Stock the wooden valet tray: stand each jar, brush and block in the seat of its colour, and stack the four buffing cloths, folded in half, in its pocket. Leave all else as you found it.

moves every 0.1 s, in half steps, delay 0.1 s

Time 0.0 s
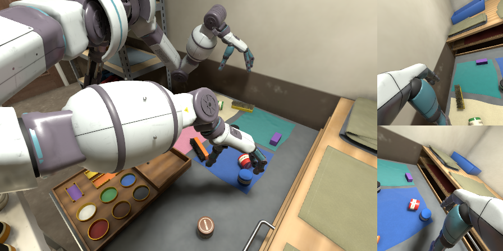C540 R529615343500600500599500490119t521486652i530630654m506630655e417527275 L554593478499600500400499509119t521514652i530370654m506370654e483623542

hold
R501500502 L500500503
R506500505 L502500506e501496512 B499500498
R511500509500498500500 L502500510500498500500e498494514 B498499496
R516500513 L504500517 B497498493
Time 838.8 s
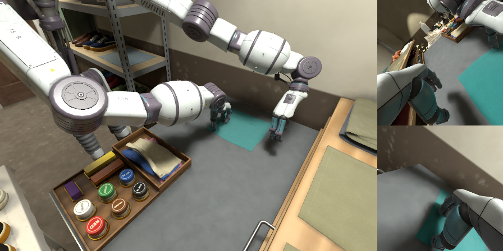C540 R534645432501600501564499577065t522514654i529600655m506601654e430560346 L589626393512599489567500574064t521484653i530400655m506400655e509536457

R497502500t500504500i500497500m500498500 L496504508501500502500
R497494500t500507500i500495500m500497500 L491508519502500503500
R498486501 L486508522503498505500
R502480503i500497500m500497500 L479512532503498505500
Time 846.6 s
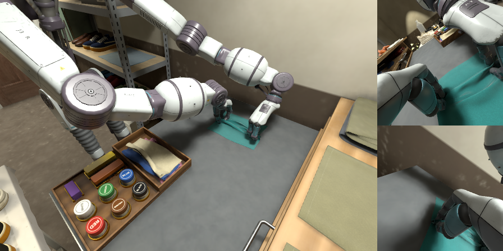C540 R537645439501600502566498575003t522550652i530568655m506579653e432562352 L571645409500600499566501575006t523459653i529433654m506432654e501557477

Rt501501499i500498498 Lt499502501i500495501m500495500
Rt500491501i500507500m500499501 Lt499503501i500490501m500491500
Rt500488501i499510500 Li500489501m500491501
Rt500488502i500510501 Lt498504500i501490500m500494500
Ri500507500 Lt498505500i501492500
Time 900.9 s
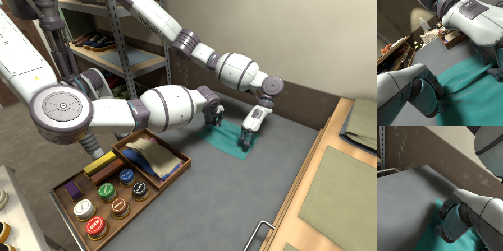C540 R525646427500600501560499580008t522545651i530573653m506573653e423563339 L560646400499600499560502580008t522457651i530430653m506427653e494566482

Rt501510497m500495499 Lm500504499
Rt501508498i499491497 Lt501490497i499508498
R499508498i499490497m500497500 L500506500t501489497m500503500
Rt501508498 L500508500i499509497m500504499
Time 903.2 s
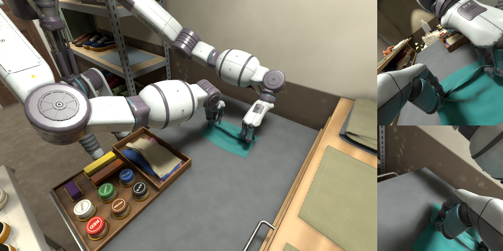C540 R525639426500600500560500580000t522550651i531568655m506565653e423561337 L559639399499600498560502580000t522451651i531433654m506435653e494566485

R498494501t502516494i498486494m500494498 L498496501
R498498501
hold
hold
hold
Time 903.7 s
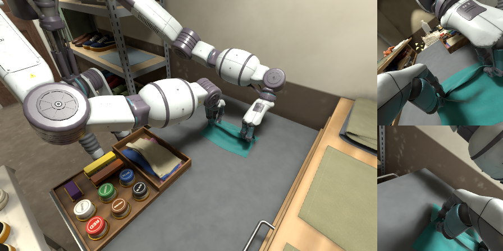C540 R525638426500600500560500580000t521550651i529567655m506565654e423560336 L559638400499600498560502580000t522451651i531433654m506435653e494566486

R498502501500502500500i500485494
hold
R498504501
Rt502517494
hold
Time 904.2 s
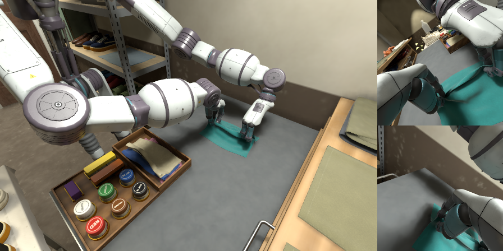C540 R525638426500600500561500579000t522550651i531567655m506565654e423560336 L559638400499600498560502580000t522451651i531433654m506435653e494566486

hold
Rm501494497
R500500500
R498496501 L498496501
R497490500 L496490501502502499500
R494480499501500502500 L493480500
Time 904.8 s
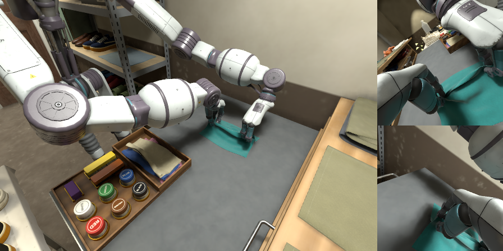C540 R525638426500600500561500579000t522550651i531567655m507565654e423560336 L559638400499600498560502580000t522451651i531433654m506435653e494566486

R492472499 L488470501499502498500
R487462502502502503500 L487460502
R482456503 L482456503498500497500
R477456502502502503500 L474456498498502497500
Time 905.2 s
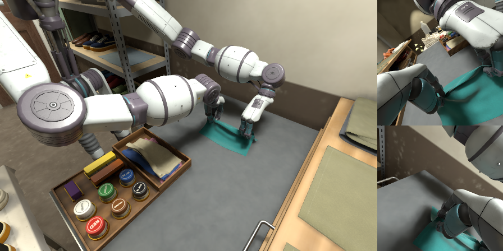C540 R524633426499600501561500579000t522550651i531567655m507565654e422559334 L557632400500600498561501579000t522451651i531433654m506435653e493566490

R472460498e491484472 L467462498498502497500
R464468498503502505500e488488472 L462468498498502497500
R460470499 L456472497498502497500
R454478498502502506500 L452480497499504498500
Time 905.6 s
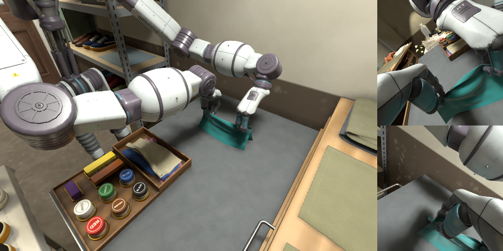C540 R518624426498600502562499578000t522550651i531567655m507565654e420556329 L551624399504600497562500578000t522451651i531433654m506435653e491568496

R453480499501502504500 L452480497498502497500
R454482498502502503500 L451482496496502498500
R450488498502502503500 L451488496497502500500
R452488497502502503500 L451490496497502500500
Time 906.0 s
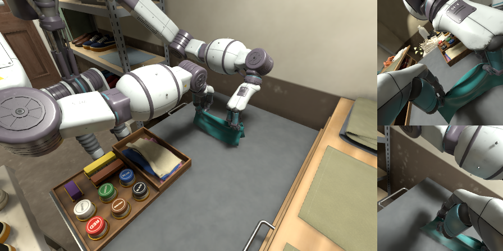C540 R509620426495600504563500577000t522550651i531567655m507565654e415556323 L541620399506600496563500577000t522451651i531433654m506435653e487571503

R452488497502502503500 L449488494498502497500
R451492496 L448494495
R449494497 L449494494499502498500
R449496494501502504500 L449498494497502500500
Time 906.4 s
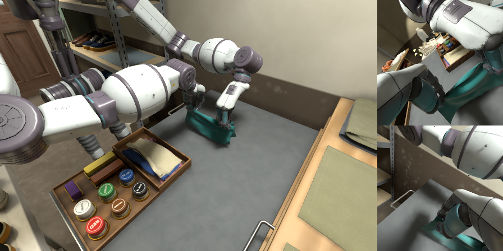C540 R499618425494600505565500576000t522550651i531567655m507565654e408557319 L531617398508599494564499577000t522451651i531433654m506435653e483574507

R449498494 L448498492497502500500
R451500493 L447502493497502500500
R451502496501500502500 L448500492499502498500
R449504494501502502500 L447502493499502498500
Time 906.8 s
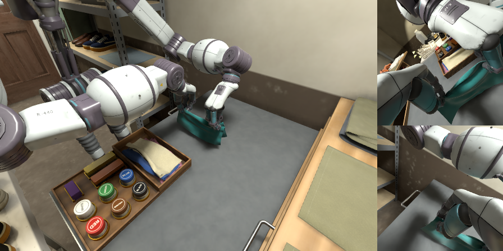C540 R489617424493600506565501576000t522550651i531567655m507565654e401558315 L521617396509599493565500576000t522451651i531433654m506435653e479577511

R448504495e463500479 L448502492499502498500
R449502494501502502500 L448504492497502500500
R451502493 L450504491
R451504493502502503500 L448504492497502500500
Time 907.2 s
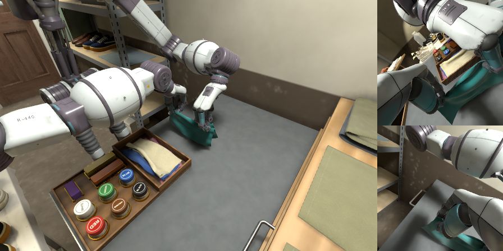C540 R479617423492599506566500575000t522550651i531567655m507565654e394558311 L510617395510599492566499575000t522451651i531433654m506435653e475579513

R451504493 L448504492499502498500
R454504493 L454504493
R461502496501500502500 L461502493500502500500
R473502497 L472502495
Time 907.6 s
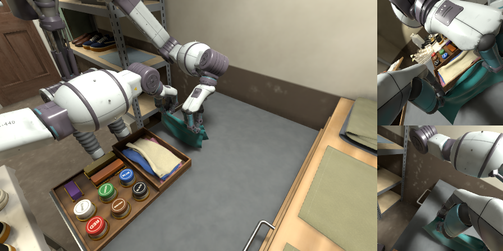C540 R469618421491599508567500574000t522550651i531567655m507565654e386559308 L500618393511599490567500574000t522451651i531433654m506435653e472582515

R484502499 L483502497
hold
hold
L500500500
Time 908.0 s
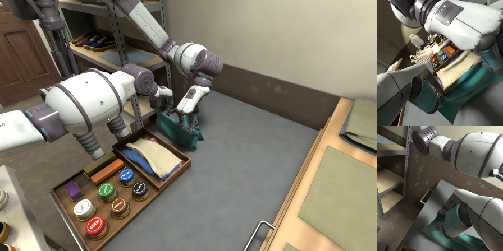C540 R465618421491599508567500574000t522550651i531567655m507565654e383559307 L496618393511599490567500574000t522451651i531433654m506435653e470583515

L500500500499500498500
hold
hold
hold
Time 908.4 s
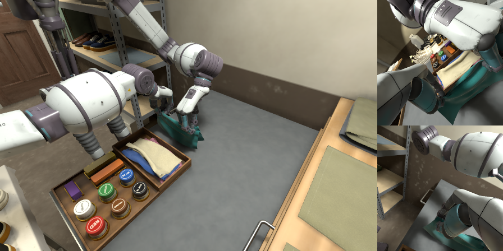C540 R465618421490599508567500574000t522550652i531567655m507565654e383559307 L496618393512599490567500574000t522451651i531433654m506435653e470583516

L500500500
R500498500 L500498500
hold
R502498499
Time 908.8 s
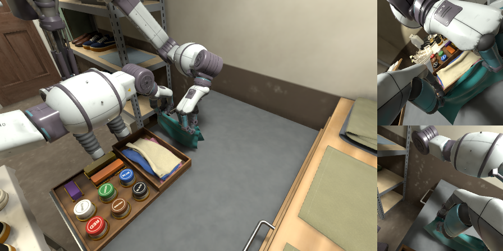C540 R465618421490599508567501574000t522550652i531567655m507565654e383559307 L496618393512599490567500574000t522451651i531433654m506435653e470583516

hold
hold
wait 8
R498504501 L500502500
R498508501 L499508498
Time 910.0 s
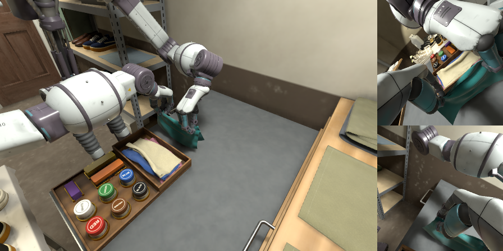C540 R465618421490599508567500574000t522550652i531567654m507565654e383559307 L496618393512599490567500574000t522451651i531433654m506435653e470583516

R499516498 L499516498
R498522497 L498522497
R490526490 L491526491
R484524484 L484524484
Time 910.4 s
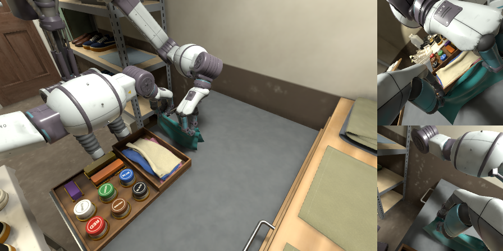C540 R465621421490599508567501574000t522550652i531567654m507565654e382560307 L496621392512599490567500574000t522451651i531433654m506435653e469583516

R478518476 L478518476501500502500
R476510476 L476510473
R474506474 L475506471501500502500
R474506474 L476506473
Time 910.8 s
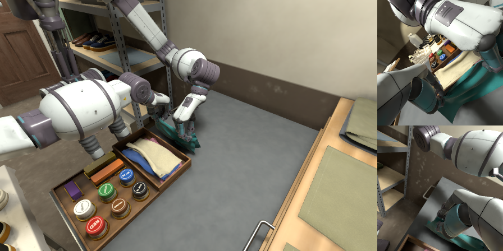C540 R461625417490599508567500574000t522550652i531567654m507565654e377559305 L492625388511599491567500574000t522451651i531433654m506435653e468585512

R475506471499500498500 L476506473501500502500
R475504471 L476504473
R473504472 L475504471501500502500
R473504472e470482482 L475504471501500502500
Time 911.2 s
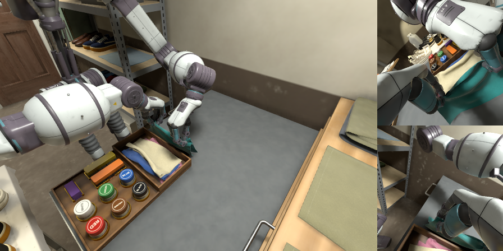C540 R456626411492599507567500574000t522550652i531567654m507565654e370557301 L488626383510599491567500574000t522451651i531433654m506435653e467587508

R473506472497500500500e470482482 L475506471502500503500
R474506474496500498500e468484486 L475506471502500503500
R474508474495500496500e465488488 L476508473502500503500
R476510476497500495500e465488488 L476510473503500505500
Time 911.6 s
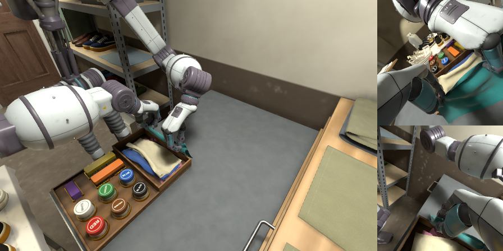C540 R451627405492600506567501574000t522550652i531567654m507565654e363553298 L483627377508599493567500574000t522451651i531433654m506435653e466588502

R476512476495500496500 L476512473505500507500
R476510476493500497500 L478512472503500508500
R476510473491500501500 L479510473499500508500
R474512474492500503500 L477512474497500510500
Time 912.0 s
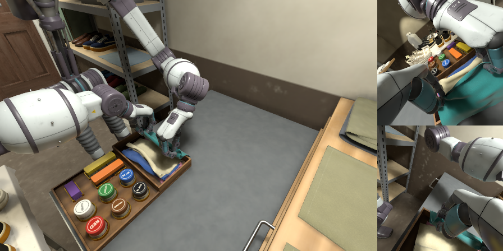C540 R446629400495600503567501574000t522550652i531567654m507565654e357551296 L478629372504600495567501574000t522451651i531433654m506435653e464590496

R476510476491500504500 L477510474497500510500
R476508476490500502500 L476508473497502510500
R480506478491500501500 L478506476499502508500
R482504481491500501500 L483506480499500508500
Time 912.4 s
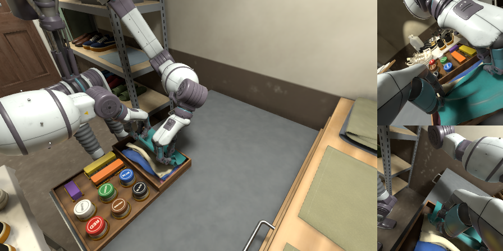C540 R441631395493600496567507574000t522550652i531567654m507565654e353549295 L473631366497600493567507574000t522451651i531433654m506435653e462591491

R486502488 L488504486
R491502491 L491502491498500504500
R497502495498500501500
hold
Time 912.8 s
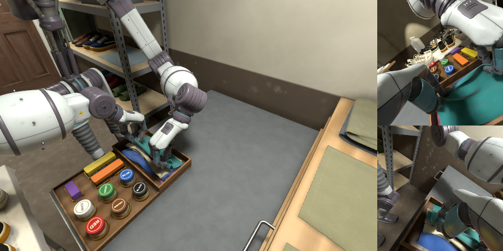C540 R438631392493599493567510573000t522550652i531567654m507565654e350548294 L470632363493600493567510574000t522451651i531433654m506435653e461592489

hold
hold
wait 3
R499500498 L500502500
R495500496498500501500 L499504498498500501500
